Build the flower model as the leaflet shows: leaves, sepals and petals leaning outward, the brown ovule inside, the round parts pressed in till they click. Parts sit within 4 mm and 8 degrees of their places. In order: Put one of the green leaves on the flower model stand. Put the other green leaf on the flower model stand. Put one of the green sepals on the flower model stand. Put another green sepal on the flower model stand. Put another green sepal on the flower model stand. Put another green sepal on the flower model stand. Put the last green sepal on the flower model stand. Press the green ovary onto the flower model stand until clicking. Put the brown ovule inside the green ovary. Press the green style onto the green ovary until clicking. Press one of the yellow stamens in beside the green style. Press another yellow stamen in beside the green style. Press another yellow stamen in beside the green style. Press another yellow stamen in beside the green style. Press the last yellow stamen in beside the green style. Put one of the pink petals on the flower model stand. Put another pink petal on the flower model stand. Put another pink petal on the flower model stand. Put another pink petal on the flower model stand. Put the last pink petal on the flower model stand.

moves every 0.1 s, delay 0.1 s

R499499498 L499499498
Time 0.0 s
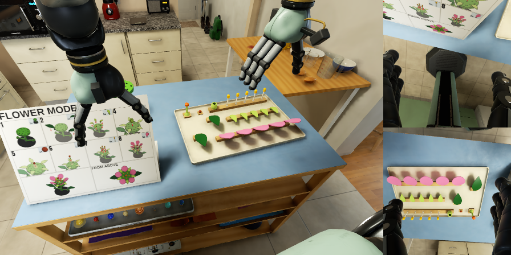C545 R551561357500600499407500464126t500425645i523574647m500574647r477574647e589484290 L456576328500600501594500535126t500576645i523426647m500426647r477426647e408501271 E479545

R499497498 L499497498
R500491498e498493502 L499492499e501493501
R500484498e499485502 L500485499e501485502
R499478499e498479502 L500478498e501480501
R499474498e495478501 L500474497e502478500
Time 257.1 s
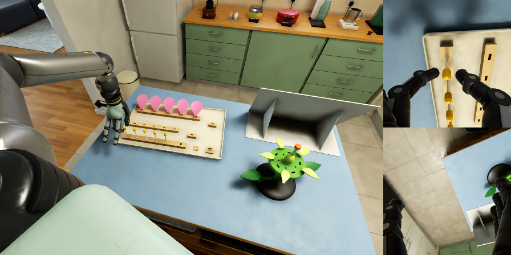C548 R634559263499600500416500555126t500425645i523574647m500574647r477574647e602483193 L424658394500600500532500595023t500521645i523397629m500481646r477401632e398553333 E534548

Lt500499500m500501500r500497497
Lt500495500m500504500
hold
Lt500495500m500504500
Lt500495500m500504500r500496496
Lt500495500m500504500
Lt500498499i500501501m500503499
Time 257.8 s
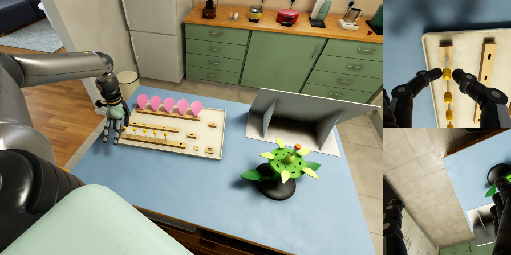C548 R634560263499600500416500555126t500425645i523574647m500574647r477574647e602483193 L424658394500600500532500595012t500516645i523397629m500486646r477402633e398553333 E534548

Lt500496498i500504504m500508497r500498498
Lt500494497i500506505m500511495r500502502
L500495499i500506505r500504503
L500490499t500494498i500506505m500510496r500505504
L501485498i500506505r500505504
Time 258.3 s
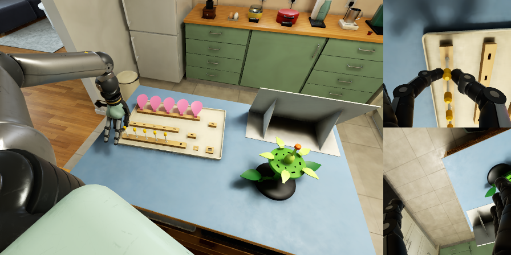C548 R634560263499600500416500555126t500425645i523574647m500574647r477574647e602483193 L424657394500600500532500595008t500514644i523403634m500488646r477405635e398553333 E534548

L500484498i500507505r500505504
L500489499r500503502
hold
Li500504502
hold
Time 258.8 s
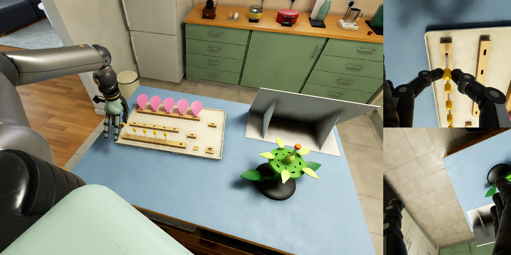C548 R634559263499600500416500555126t500425645i523574647m500574647r477574647e602483193 L424652395500600500532500595008t500514644i523411640m500488646r477412641e397552332 E534548

L501497497i500505503
L507492490500502500500i500505503r500498499
L516486481500504500500
L529483471500507500500
L539483462500510500500
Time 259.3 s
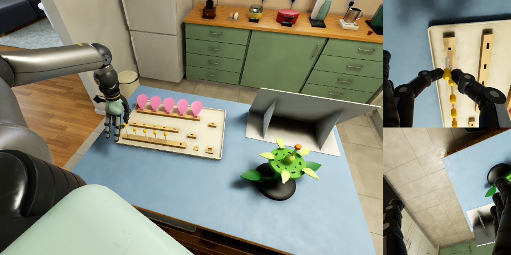C548 R634559263499600500416500555126t500425645i523574647m500574647r477574647e602483193 L428649391500600500535500594008t500514644i523417643m500488646r477412641e394552330 E534548

L546483459500512500500
L549483459499512500500
L552484459499513500500
L552485461499513500500e519489516
L554484463499514500500e526484521
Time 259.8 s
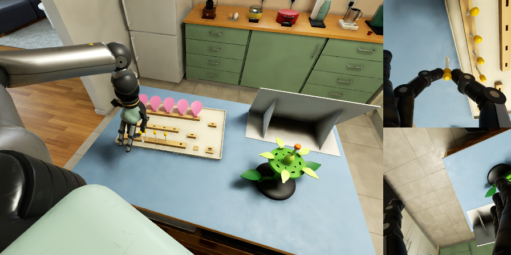C548 R634560263499600500416500555126t500425645i523574647m500574647r477574647e602483193 L452640370500600501554499584008t500514644i523418644m500488646r477411640e394551330 E534548

L555484466499514499500e532482523
L557484466499514499500e542477525
L557485469499513500500e548474525
L558485471499513500500e555473523
L559485473499514499500e560472518
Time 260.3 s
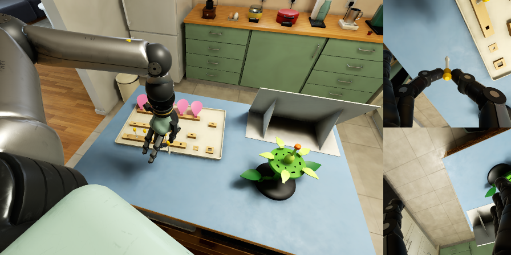C548 R634559263499600500416500555126t500425645i523574647m500574647r477574647e602483193 L482632352500600500574500568008t500514644i523418644m500488646r477411640e414539342 E534548

L560485475500514499500e562476514
L561486477500514499500e563483510
L561486478499514499500e563487505
L561486481499514500500e564487500
L562487484500514499500e564488494
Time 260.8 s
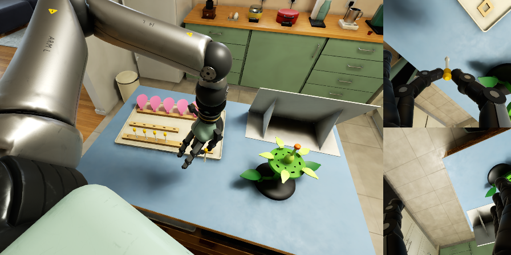C548 R634560263499600500416500555126t500425645i523574647m500574647r477574647e601483193 L515625339500600500589500546008t500514644i523418644m500488646r477411640e447528349 E534548

L563488485500514499500e562492490
L563488488500514499500e561495486
L563489491500514499500e559497482
L565490494500514499500e559497476
L562493496500513499500e557499472
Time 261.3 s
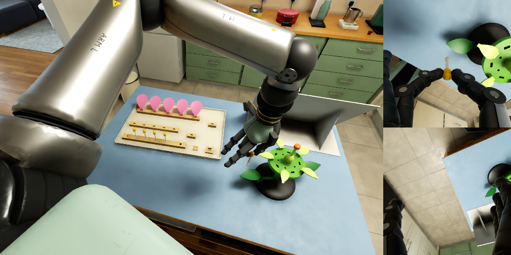C548 R633560263499600500416500555126t500425645i523574647m500574647r477574647e601483193 L550618331500600499598501521008t500514644i523418644m500488646r477411640e481523342 E534548

L557495499500512499500
L547500501501510499500
L531508503501507499500
L515513503
L504510502500501499500
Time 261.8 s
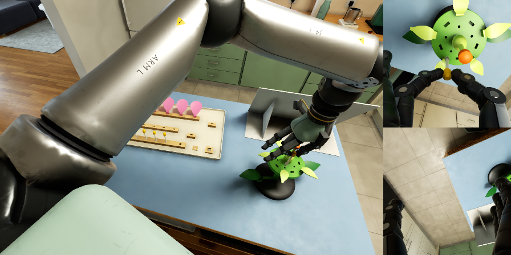C548 R633560263499600500416499555126t500425645i523574647m500574647r477574647e600483193 L578618331499600500600501500008t500514644i523418644m500488646r477411640e506525328 E534548

hold
hold
hold
hold
hold
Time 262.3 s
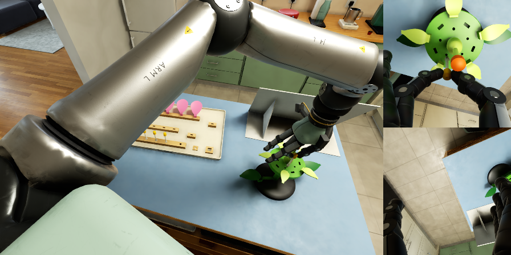C548 R633560263499600500416500555126t500425645i523574647m500574647r477574647e601483193 L580621331500600499600500499008t500514644i523418644m500488646r477411640e508527327 E534548

L497500500
L496500501
hold
hold
L498499499
